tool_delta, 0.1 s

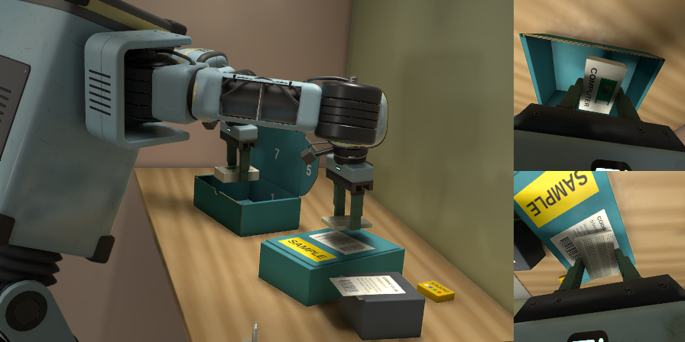R 215 525 1572, 5 100 2, -38 0 93, 56. L -10 534 1890, 4 100 2, -44 0 90, 55. Base. Camera 1444, 2 27 96, 100 -7 0

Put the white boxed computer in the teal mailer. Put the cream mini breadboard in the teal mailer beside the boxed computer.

R516552499500500493497 L483529501500500493497 B500500500
